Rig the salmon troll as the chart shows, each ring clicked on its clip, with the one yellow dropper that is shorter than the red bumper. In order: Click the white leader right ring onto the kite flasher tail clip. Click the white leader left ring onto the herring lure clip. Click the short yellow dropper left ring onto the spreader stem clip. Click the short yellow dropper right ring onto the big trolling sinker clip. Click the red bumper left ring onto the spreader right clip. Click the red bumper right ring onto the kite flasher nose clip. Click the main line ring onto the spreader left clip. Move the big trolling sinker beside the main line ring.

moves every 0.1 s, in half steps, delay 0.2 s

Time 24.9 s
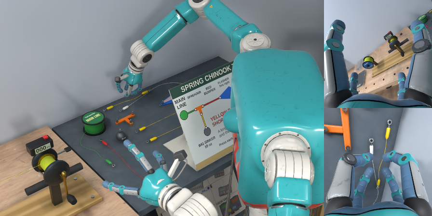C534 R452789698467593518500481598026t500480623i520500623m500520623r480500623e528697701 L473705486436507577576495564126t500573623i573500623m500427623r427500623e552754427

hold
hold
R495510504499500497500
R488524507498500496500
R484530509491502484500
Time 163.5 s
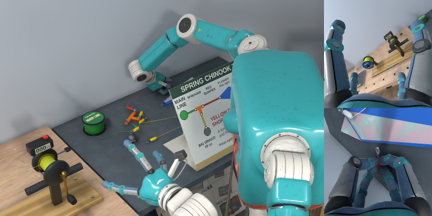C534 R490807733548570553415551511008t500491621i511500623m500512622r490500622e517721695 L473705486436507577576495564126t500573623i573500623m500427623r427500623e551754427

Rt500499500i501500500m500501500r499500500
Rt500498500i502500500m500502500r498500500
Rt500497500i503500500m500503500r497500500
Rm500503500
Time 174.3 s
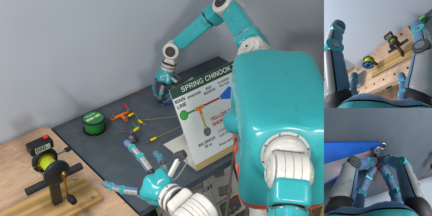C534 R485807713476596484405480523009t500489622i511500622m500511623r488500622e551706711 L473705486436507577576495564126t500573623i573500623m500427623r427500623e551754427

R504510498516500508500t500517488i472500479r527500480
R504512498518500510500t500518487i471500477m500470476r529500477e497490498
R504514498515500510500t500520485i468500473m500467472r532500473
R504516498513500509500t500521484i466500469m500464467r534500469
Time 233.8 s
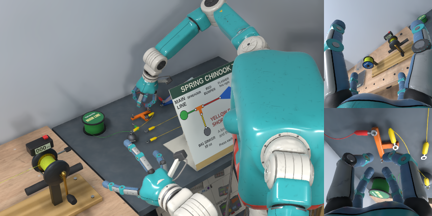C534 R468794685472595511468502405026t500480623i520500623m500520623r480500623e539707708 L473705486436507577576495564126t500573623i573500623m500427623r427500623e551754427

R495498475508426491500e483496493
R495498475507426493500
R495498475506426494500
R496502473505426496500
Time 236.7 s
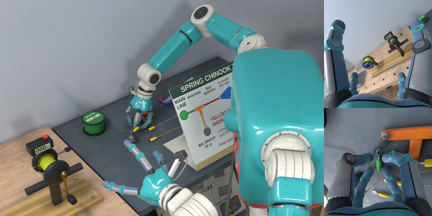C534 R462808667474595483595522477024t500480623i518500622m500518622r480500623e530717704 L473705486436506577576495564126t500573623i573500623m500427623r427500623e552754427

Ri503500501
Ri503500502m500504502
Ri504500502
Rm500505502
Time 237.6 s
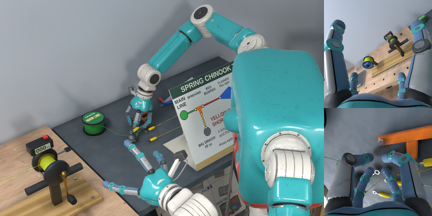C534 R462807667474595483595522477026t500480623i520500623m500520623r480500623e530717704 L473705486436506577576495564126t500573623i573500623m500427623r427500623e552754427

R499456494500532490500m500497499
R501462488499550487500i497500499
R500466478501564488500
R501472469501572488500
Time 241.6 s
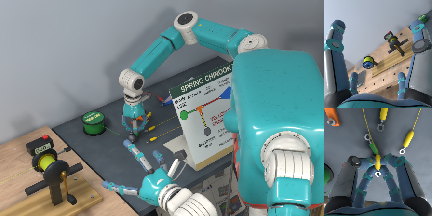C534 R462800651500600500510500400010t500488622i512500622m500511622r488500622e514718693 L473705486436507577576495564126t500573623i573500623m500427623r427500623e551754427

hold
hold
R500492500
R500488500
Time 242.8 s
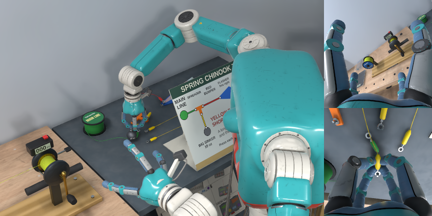C534 R462797651500600500510500400009t500488622i511500622m500511622r488500622e515716693 L473705486436507577576495564126t500573623i573500623m500427623r427500623e551754427

R501496498
R502496497
hold
hold
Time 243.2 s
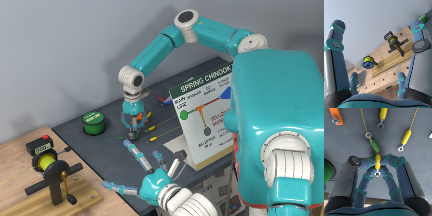C534 R462797651500600500510500400009t500489622i511500622m500511622r488500622e514716693 L473705486436507577576495564126t500573623i573500623m500427623r427500623e551754427

hold
R504484508
R506472516
R504464522
R502462526
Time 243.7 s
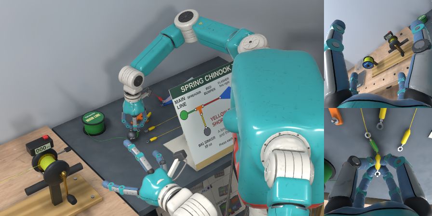C534 R462796651500600500510500400009t500489622i511500622m500511622r488500622e515716694 L473705486436507577576495564126t500573623i573500623m500427623r427500623e551754427

R497464527
R488466528
R481472528
R474478531e496490499
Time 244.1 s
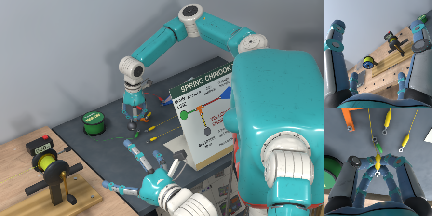C534 R462790657500600500510500400009t500489622i511500622m500510622r488500622e518712696 L473705486436507577576495564126t500573623i573500623m500427623r427500623e551754427

R473486530e492492494
R472490531
R473492533i465499468m500465469r536499466
R473494533i465499468r536499466
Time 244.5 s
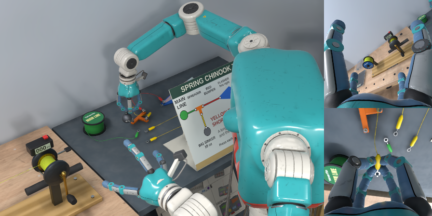C534 R457786663500600500510500400008t500489622i511500622m500510622r488500622e518710696 L473705486436507577576495564126t500573623i573500623m500427623r427500623e552754427

R475498534i465499469r536499466
R478500536
R481498538
R484500538
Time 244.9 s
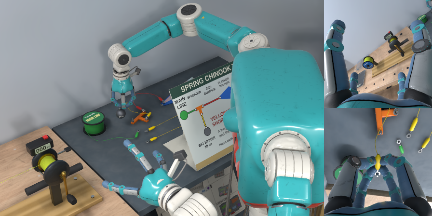C534 R451785670500600500510500400008t500489622i511500622m500510622r488500622e516711695 L473705486436507577576495564126t500573623i573500623m500427623r427500623e552754427

R486502539
R488504540
R489508538
R490514537i465499469r536499466
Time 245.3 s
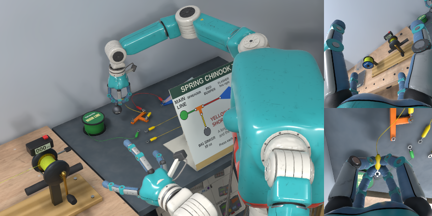C534 R447787678501600500510500400008t500489622i511500622m500510622r488500622e515713694 L473705486436507577576495564126t500573623i573500623m500427623r427500623e552754427

R490520532i465499469r536499466
R491526528i465499469r536499466
R494532520i465499469r536499465
R495534511i465499469r536499465
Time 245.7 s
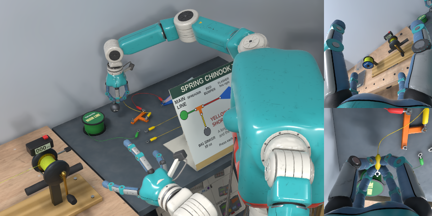C534 R444790686500600500510500400008t500489622i511500622m500510622r488500622e513716692 L473705486436507577576495564126t500573623i573500623m500427623r427500623e552754427

R498530503i465499469r536499465
R502524501i465498469r536499466
R503512499i465498470r536499466
Ri465498470r536499466
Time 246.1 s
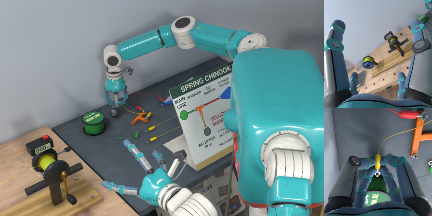C534 R442798689501600500510500400008t500489622i511500622m500510622r488500622e511721690 L473705486436507577576495564126t500573623i573500623m500427623r427500623e552754427

Ri465498470m500466470r536499466
Ri465498470r536498466
R502498501t500521486i471498479m500472479r530499476
Rt500508496i489499495m500489495r512499494
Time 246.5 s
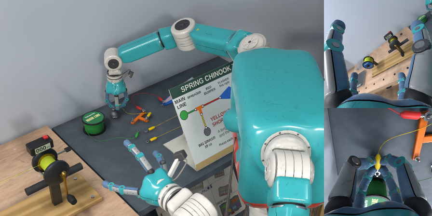C534 R443800689500600500510500400008t500489622i511500622m500510622r488500622e511723690 L473705486436507577576495564126t500573623i573500623m500427623r427500623e552754427

Rt500499500i501500500m500501500r499500500
Rt500498500i501500500m500502500r498500500
R501498498t500498499i502500499m500502499r497500499
Rt500497499i503500499m500503499r497500499
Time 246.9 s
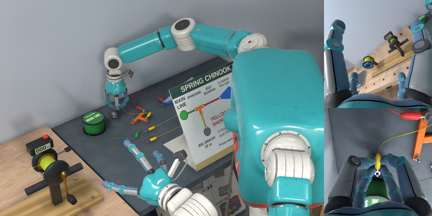C534 R443800689500600500509500400012t500487623i513500623m500512623r487500623e511723690 L473705486436507577576495564126t500573623i573500623m500427623r427500623e552754427

Rt500495500i505500500m500506500r495500500
Rt500495500i506500500
R503494499t500498501i504500501m500504501r497500501
R504478498500498500500r498500501
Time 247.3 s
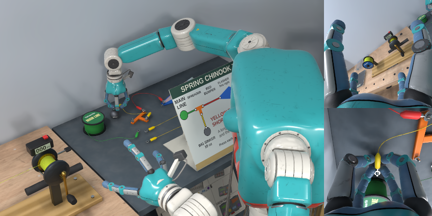C534 R443800689500600500510500400020t500483622i516500622m500515622r483500622e511723690 L473705486436507577576495564126t500573623i573500623m500427623r427500623e552754427

R506462492501496503500e512472515
R516462472505490513500e529458532
R529472454512486522500m500501500
R541482439514480529500
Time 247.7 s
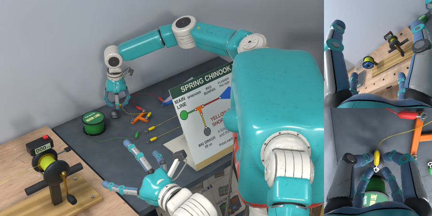C534 R443797688499600500511500401025t500480623i520500623m500519623r480500623e512720691 L473705486436507577576495564126t500573623i573500623m500427623r427500623e552754427

R548490429517472536500
R552496419513468528500
R549498413499466497500
R546504418494466467500
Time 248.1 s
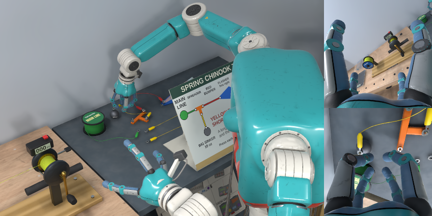C534 R450793677478597509524515404026t500480623i521500623m500520623r480500623e523712700 L473705486436506577576495564126t500573623i573500623m500427623r427500623e552754427

R537514428492470458500
R529524447492478466500
R519528472495486479500
R508526491498492489500
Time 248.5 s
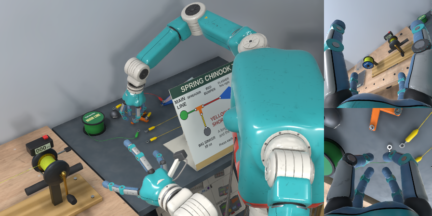C534 R460794659490599503548507412026t500480623i521500623m500520623r480500623e520712698 L473705486436507577576495564126t500573623i573500623m500427623r427500623e552754427

R503514499
hold
R500498500
hold
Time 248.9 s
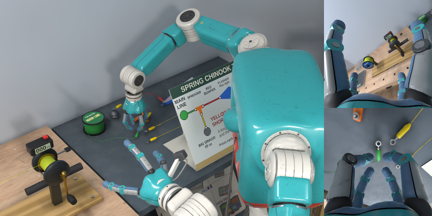C534 R463800656501600500554500416026t500480623i521500623m500520623r480500623e516716695 L473705486436507577576495564126t500573623i573500623m500427623r427500623e552754427

R502502501
R502512501500504500500
R504522501500508500500e497504498
R504526501e496510495
R503522499e496514495
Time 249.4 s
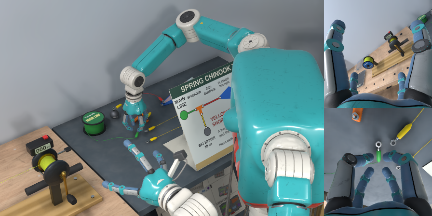C534 R463801656500600500553500415026t500480623i521500623m500520623r480500623e516717695 L473705486436507577576495564126t500573623i573500623m500427623r427500623e552754427

R501518498499502502500
R503518499
R500510500
R500508500
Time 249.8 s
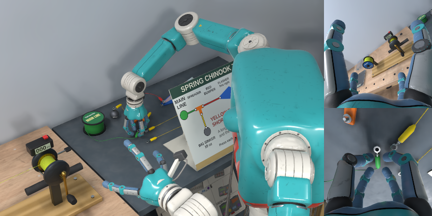C534 R463807656500600500551500414026t500480623i521500623m500520623r480500623e515719694 L473705486436507577576495564126t500573623i573500623m500427623r427500623e552754427

hold
Rt500499500
Ri499500500
hold
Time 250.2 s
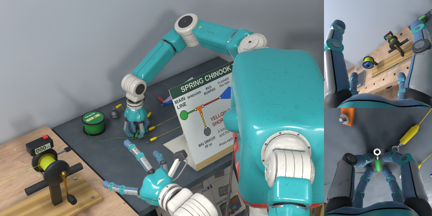C534 R463808656500600500550500414026t500480623i520500623m500520623r480500623e515720693 L473705486436507577576495564126t500573623i573500623m500427623r427500623e552754427

Rt500505500i495500500m500496500r504500500
hold
Rt500505500i495500500m500496500r505500500
Rt500505500i495500500m500495500r505500500
Rt500505500i495500500r505500500
Rt500500499i500500499m500495500r505500500
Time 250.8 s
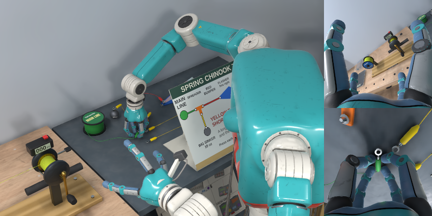C534 R463808656500600500550500414018t500485623i516500623m500516623r484500623e515720693 L473705486436506577576495564126t500573623i573500623m500427623r427500623e552754427

Rt500507496i490500495m500490495r510500495
Rt500517490i476500485m500477485r522500485
Rt500525484i466500475m500468474r532500474
Rt500524483i467500474m500468474r532500474
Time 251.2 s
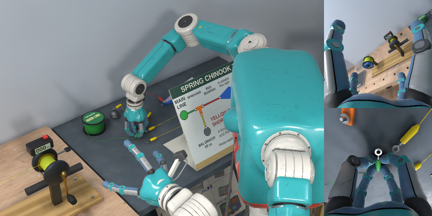C534 R463808656500600500550500414012t500487623i514500623m500513623r487500623e515720693 L473705486436506577576495564126t500573623i573500623m500427623r427500623e552754427

Rt500521485i470500477m500471477r529500477
Rt500515490i475500482m500475482r524500483
Rt500511494i480500488m500480488r519500488
Rt500507496i486500492m500486492r513500492
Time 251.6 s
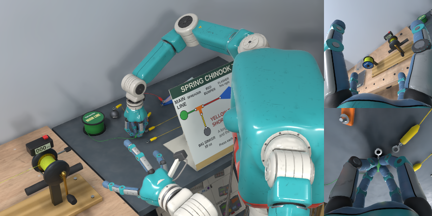C534 R463808656500600500550500414007t500491621i512500622m500512622r489500622e515720693 L473705486436506577576495564126t500573623i573500623m500427623r427500623e552754427

Rt500503499i492500496m500492496r507500496
R502498501t500501499i494500497m500494497r505500497
R502488501t500502499
R499474504500498500500
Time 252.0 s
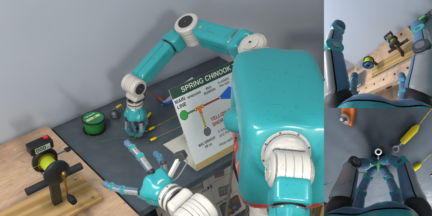C534 R463808656500600500550500414009t500490622i513500622m500512622r488500622e515720693 L473705486436506577576495564126t500573623i573500623m500427623r427500623e552754427

R494460513500494500500r506500497
R488458525500490500500
R478468540500486500500
R473482547500486500500
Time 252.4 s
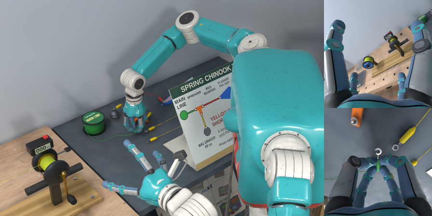C534 R462803658500600500553500415010t500489622i513500622m500512622r488500622e516718694 L473705486436506577576495564126t500573623i573500623m500427623r427500623e552754427

R479496539500488500500
R488504525500492500500
hold
R499500504
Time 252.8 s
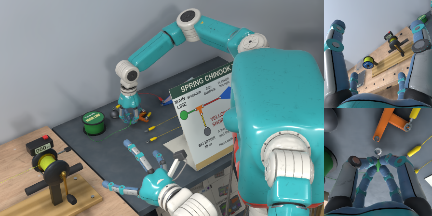C534 R457800666500600500561500420010t500489622i513500622m500512622r488500622e517716695 L473705486436507577576495564126t500573623i573500623m500427623r427500623e552754427

hold
hold
R505500503501500503500
R507504507500500507500
R508508510502500508500
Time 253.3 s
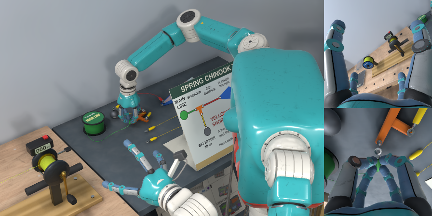C534 R456801667500600500561500421010t500489622i513500622m500512622r488500622e517717695 L473705486436507577576495564126t500573623i573500623m500427623r427500623e552754427

R506508506501500506500
R501508503
R500508500
R502510501
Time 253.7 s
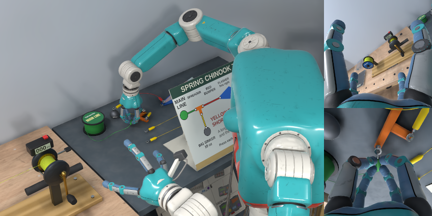C534 R458803669495600500561503421010t500489622i513500622m500512622r488500622e519717697 L473705486436507577576495564126t500573623i573500623m500427623r427500623e552754427

R502512501
Rt500504498i491500496m501492496r508500497
R501500498t500505498i490500495m501491495r509500496
hold
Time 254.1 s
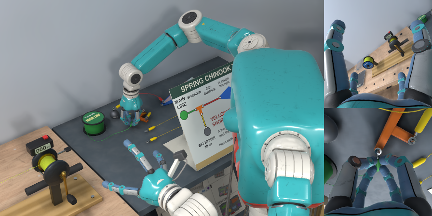C534 R457805669495600500561503421010t500489622i513500622m500512622r488500622e519718696 L473705486436507577576495564126t500573623i573500623m500427623r427500623e552754427

Rt500506497i489500494m501489494r510500494
R502500501499500502500t500507496i488500493m501488493r512500493
R502504501492500502500i487500493m501486493r513500493
R502508504484500502500t500508496i485500492m501485492r514500492
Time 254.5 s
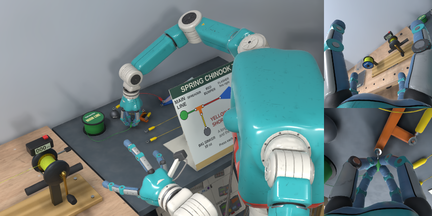C534 R457806669495600500561503421010t500489622i512500622m500512622r488500622e518719696 L473705486436507577576495564126t500573623i573500623m500427623r427500623e552754427

R502512504482500502500t500508496i485500491m501484490r515500491
R502516504482500502500t500510495i484500491m500483490r517500490
R502518504482500502500t500510494i483500490m500482488r518500489
R504522505483500500500t500511494i482500489m500481487r519500488
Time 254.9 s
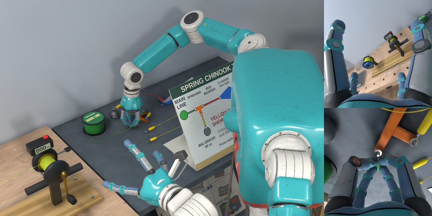C534 R457806669494599492561497421008t500491621i512500621m500512622r489500622e521720698 L473705486436506577576495564126t500573623i573500623m500427623r427500623e552754427

R504522505488500499500t500511494i480500489m500479487r520500487
R503522502493500500500t500512494i479500488m500478485r521500486
Rt500512493i478500487m500477484r522500485
R505520503499500497500t500513493i477500486m500476483r522500484
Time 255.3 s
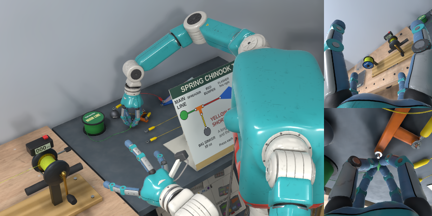C534 R457806669492598482561491422007t500492620i512500621m500512623r489500622e523721699 L473705486436506577576495564126t500573623i573500623m500427623r427500623e552754427

R504514501508500496500t500513492i476500484m500475482r523500483e484496492
R504508498518500495500t500514492i475500484m500474481r524500482e479488488
R504498498518500495500t500515491i474500483m500473480r525500481
R504488498514500497500t500516490i474500483m500472479r526500480
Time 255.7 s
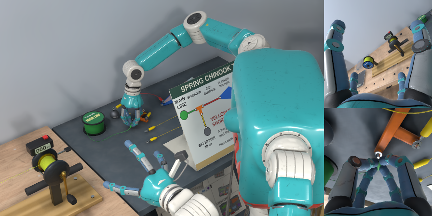C534 R457806669492598484561492421007t500492620i512500621m500512623r489500622e522720699 L473705486436506577576495564126t500573623i573500623m500427623r427500623e552754427

R501488498508500498500t500517488i472500480m500471477r527500478
Rt500518487i471500478r528500477
Rt500519486m500470475r529500476
Ri470500476m500469474r530500475
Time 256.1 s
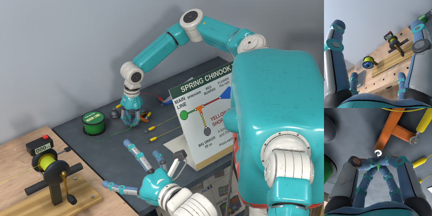C534 R457805669494600495561499421008t500491621i511500621m500512623r489500622e520718697 L473705486436507577576495564126t500573623i573500623m500427623r427500623e551754427

R502496501t500520485i469500475m500468473r531500474
R502484501t500521485i468500474m500467472r532500473
R501470498500502500500t500522484i467500473m500466471r532500472
R506466485498518499500t500522483i467500472m500466469r533500470
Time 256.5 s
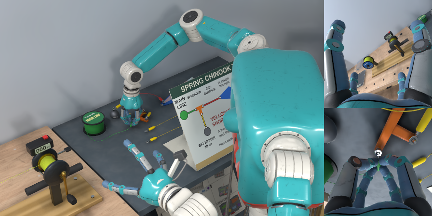C534 R457805669494600495561499421008t500491621i511500621m500512623r489500622e520718697 L473705486436507577576495564126t500573623i573500623m500427623r427500623e551754427

R513472470497534498500t500523482i466500470m500465468r534500469
R514482466497544498500m500464467r534500468
R512490467497550498500
R510494471497550498500
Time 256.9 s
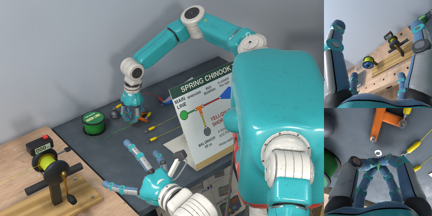C534 R459799665494600494547498412008t500491621i511500621m500512623r489500622e521715698 L473705486436507577576495564126t500573623i573500623m500427623r427500623e551754427

R509496472497550498500
R508498474497550498500
R507500476495552497500
R505500475492552497500e493500496
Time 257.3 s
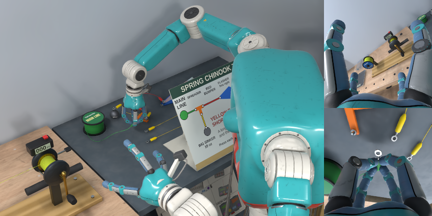C534 R461798659494600494511495401008t500491621i511500621m500512623r489500622e520715698 L473705486436507577576495564126t500573623i573500623m500427623r427500623e551754427

R504500476490550500500
R504498476487548501500
R504500476486548500500
R501500477484550502500
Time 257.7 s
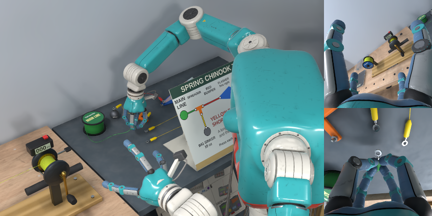C534 R462798653492599491474489404008t500491621i511500621m500512623r489500622e519715697 L473705486436507577576495564126t500573623i573500623m500427623r427500623e551754427

R500500476482548502500
R500500478480546501500
R500502478478546500500
R500502476477546499500
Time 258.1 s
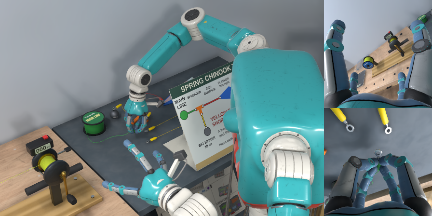C534 R462799648487598482442478421008t500491621i511500621m500512623r489500622e521717698 L473705486436507577576495564126t500573623i573500623m500427623r427500623e551754427

R500504476475544498500
R500504476472542498500e511512505
R501504474469540499500e513512506
R502506472467538499500e514514507
